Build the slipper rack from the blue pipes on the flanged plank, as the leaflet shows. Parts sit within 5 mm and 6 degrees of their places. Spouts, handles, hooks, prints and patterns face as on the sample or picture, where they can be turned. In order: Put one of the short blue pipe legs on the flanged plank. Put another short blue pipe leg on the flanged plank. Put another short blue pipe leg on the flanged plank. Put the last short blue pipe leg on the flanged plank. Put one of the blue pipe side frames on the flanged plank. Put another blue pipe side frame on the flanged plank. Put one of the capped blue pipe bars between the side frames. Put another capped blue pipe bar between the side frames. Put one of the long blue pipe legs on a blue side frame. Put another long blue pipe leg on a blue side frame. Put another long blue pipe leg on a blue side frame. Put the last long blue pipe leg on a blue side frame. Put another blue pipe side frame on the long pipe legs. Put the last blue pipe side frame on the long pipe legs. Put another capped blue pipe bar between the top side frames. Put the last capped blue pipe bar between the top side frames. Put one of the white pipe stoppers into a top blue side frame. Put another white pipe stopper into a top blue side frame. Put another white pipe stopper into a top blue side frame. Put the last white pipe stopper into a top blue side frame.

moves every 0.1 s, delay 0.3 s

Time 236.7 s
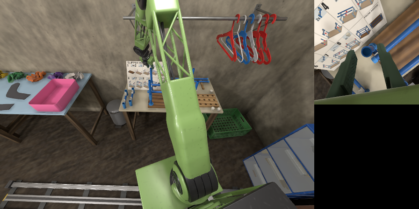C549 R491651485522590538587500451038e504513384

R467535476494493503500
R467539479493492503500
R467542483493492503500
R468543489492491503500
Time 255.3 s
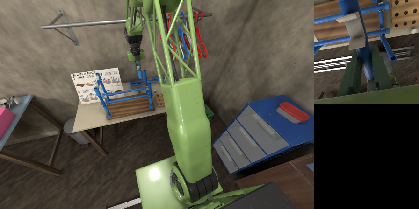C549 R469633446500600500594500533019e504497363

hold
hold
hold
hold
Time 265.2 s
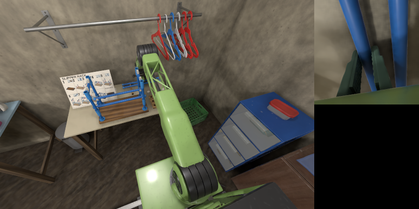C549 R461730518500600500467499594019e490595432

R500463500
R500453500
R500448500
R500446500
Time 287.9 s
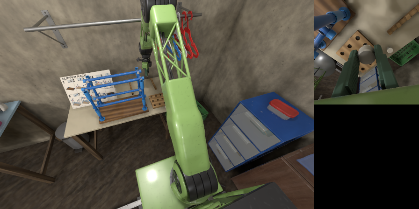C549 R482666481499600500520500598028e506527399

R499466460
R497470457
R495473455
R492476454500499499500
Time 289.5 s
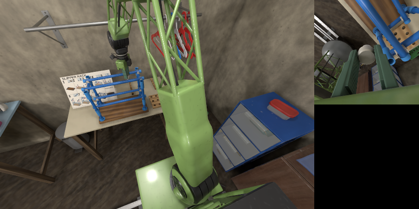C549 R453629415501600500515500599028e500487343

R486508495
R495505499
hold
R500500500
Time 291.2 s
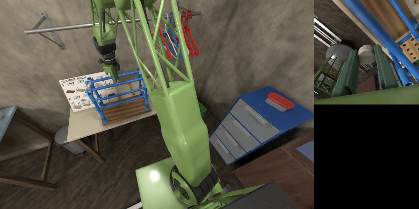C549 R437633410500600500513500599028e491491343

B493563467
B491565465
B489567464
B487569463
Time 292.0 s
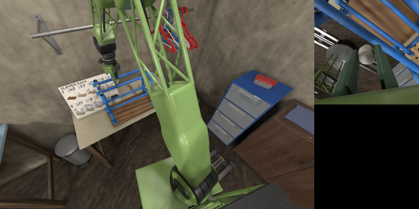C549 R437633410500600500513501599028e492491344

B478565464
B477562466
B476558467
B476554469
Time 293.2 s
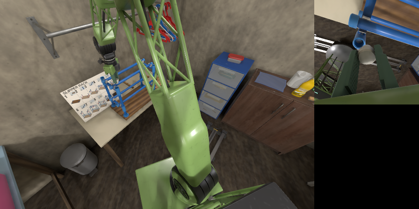C549 R437633410500600500513500599028e490491344

B495508494
hold
hold
hold
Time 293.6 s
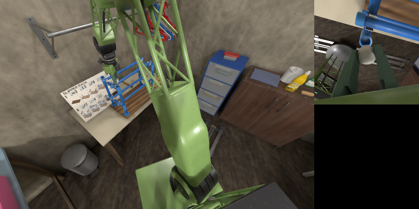C549 R437633410500600500513500599028e490491343

hold
R500501500
R499505499
R497510499
R497514500501500500500
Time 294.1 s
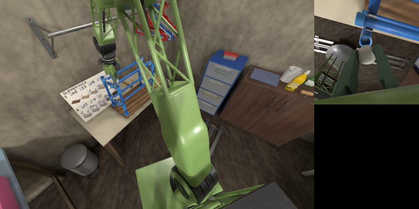C549 R437633410500600500513500599028e489491343

R499514500
R500512500
R499511500
R500512500
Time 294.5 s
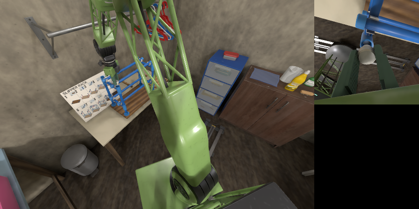C549 R437637409500600500513500599028e488492344

R500513499
R500515500
R500515500
R500511500
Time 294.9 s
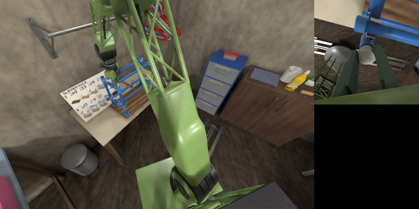C549 R436641410500600501513499599028e486494347

hold
R500508500
R500505500
R500502500
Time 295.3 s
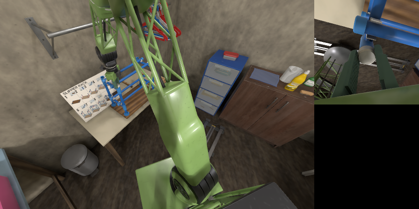C549 R436644410500600501513499599028e484495348

R500499500
R500498500
hold
hold
R500500500
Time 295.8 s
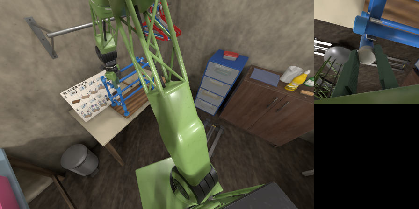C549 R436643409500600501513499599028e485495347

hold
hold
hold
R500500500500500500520
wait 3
R500498500
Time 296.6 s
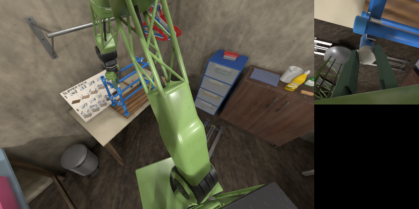C549 R437643409500600501513499599029e485495348

R501492500
R505486502
R513482505
R522485509
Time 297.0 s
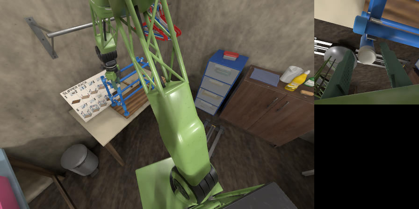C549 R436643409500600501513499599048e485495347

R534494514
R542503518
R545511519
R545516520
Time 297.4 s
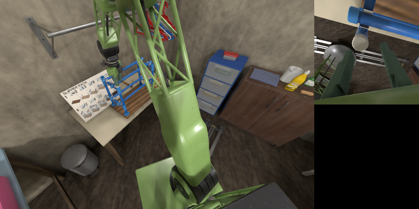C549 R442637412500600501513499599048e490491345

R544519522
R542519524
R540521525
R539522527
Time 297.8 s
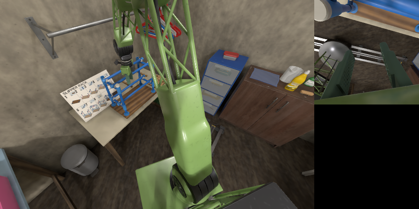C549 R461640420499600500513500599048e499492351

R537523529
R536524531
R534524532500500499500
R533524532
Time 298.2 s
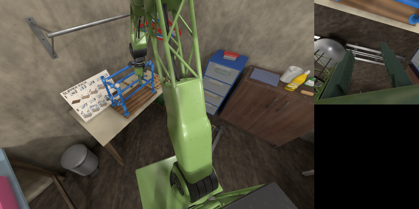C549 R479649431499600500513500599048e506496363

R532525533
R531526533
R530526534
R530525534
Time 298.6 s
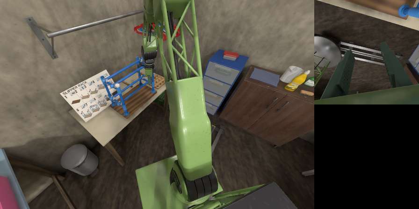C549 R493660445500600500513500599048e513505377

R530525536
R528525537
R526525537
R526524538
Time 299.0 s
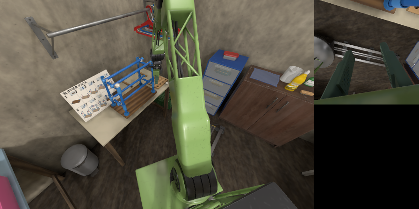C549 R507671460500600500513500599048e520515391

R525524539
R524524540
R522523541
R521523542
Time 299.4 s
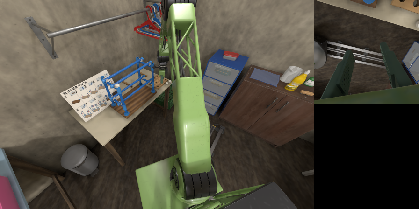C549 R519682476500600500513500599048e527528405

R519523543
R519522544
R518522544
R516523544
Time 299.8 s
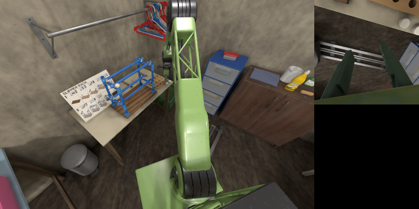C549 R528692494500600500513500599048e533543417

R516524544
R516524542
R514524537
R510521528
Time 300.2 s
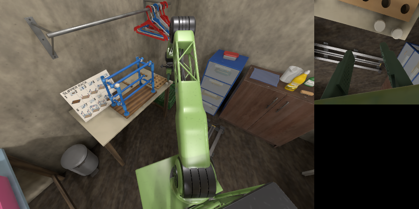C549 R536702513500600500513500599048e538561427

R506516517
R503510508
R501505503500500500500
hold
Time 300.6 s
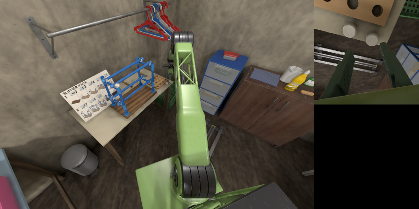C549 R542712529500600500513500599048e542580436

hold
R499505500
R499512499
R499522499500499500500
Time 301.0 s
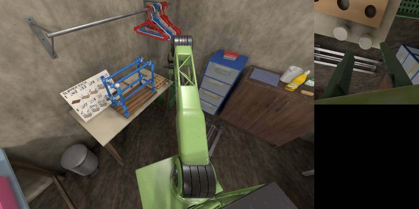C549 R543715531500600500513500599048e543584437

R499527499
R499524500
R500515500
R500507500
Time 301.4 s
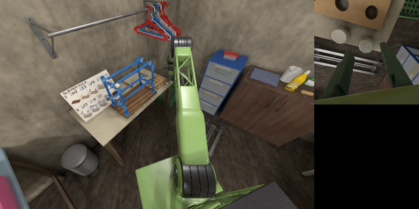C549 R543720531500600500513500599048e542587439

hold
hold
R500499500501500500460
R500500500500500500460
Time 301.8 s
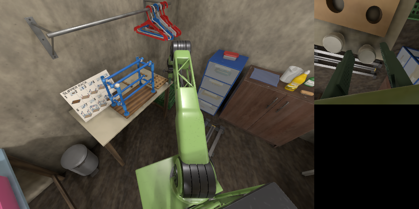C549 R542727531500600500512500599048e542592440

R500500500500500500460
R500501500500500500465
hold
hold
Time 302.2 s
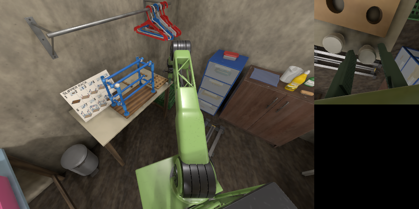C549 R542727531500600500512500599035e542592440

hold
R500500500
hold
hold
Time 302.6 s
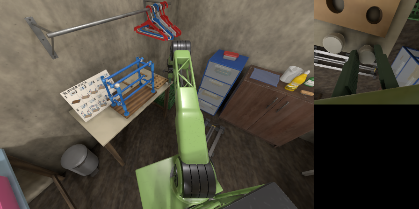C549 R542727531500600500512500599028e542592440

R500498500
R500494500
R500488500
R500480499500502500500
R499474497500503500500
R496467489500506500500
R492462480500509500500
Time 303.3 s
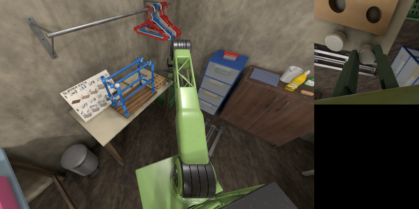C549 R542724531500600500512500599028e542590439

R489460473500509500500
R487461470499509500500
R486461468499509500500
R485460468499508500500
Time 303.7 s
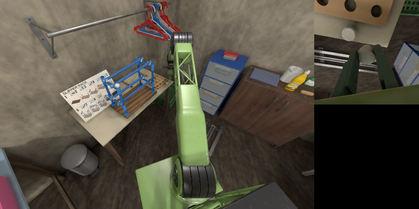C549 R541711526500600501521499598028e541576434

R485459471499507500500
R484459474499507500500
R483457477499507500500
R482455480500506500500
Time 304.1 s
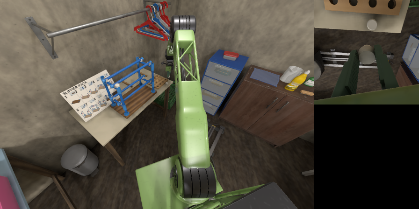C549 R535694513500600501534499594028e537555424

R482454483500506500500
R482453485499506500500
R481454487499505501500
R480455488500505501500
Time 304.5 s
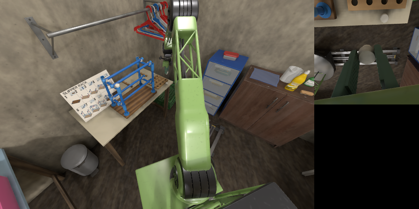C549 R528675502500600501543499590028e533538413

R478455487500505500500
R475457486499505500500
R469463485499505500500
R466470485500505500500
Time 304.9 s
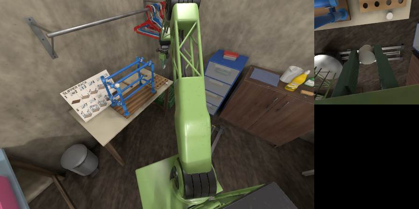C549 R519655496500600501551500586028e529525402

R464481486500504500500
R466491488500503500500
R474499491500502500500
R484501494500502500500
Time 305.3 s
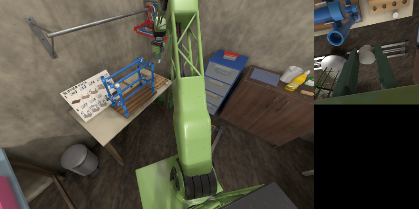C549 R507638490500600500557500582028e523515392

R493502498
hold
hold
hold
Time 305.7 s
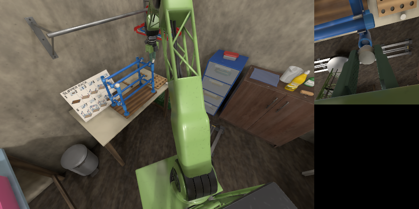C549 R495636485500600500560499580028e517513389

hold
hold
R501500500
R501500501
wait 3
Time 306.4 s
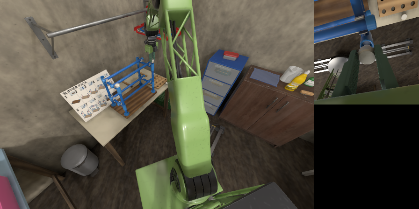C549 R495637485500600500561500580028e517513389

R499504500
R499508500
R499510500
R500510500
R500511500
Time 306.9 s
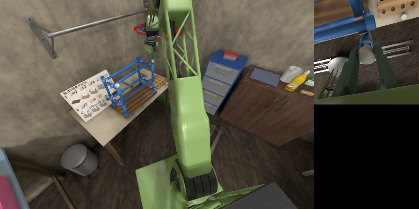C549 R495637486500600500561500580028e516514389

R500513500
R500515500
R500516500
hold
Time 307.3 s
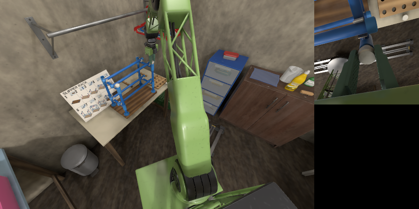C549 R495641486500600500561499580028e516515391

hold
R500507500
R500503500
R500500499
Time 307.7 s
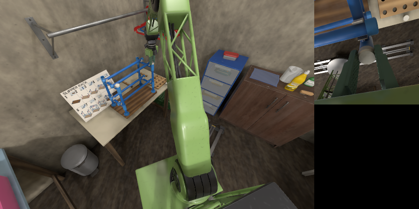C549 R495643486500600500561500580028e516516392

R500498498
R500498498
hold
hold
R500500500500500500500
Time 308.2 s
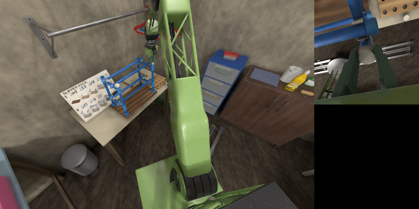C549 R495643485500600501561499580028e516516391

hold
hold
hold
R500500500500500500520
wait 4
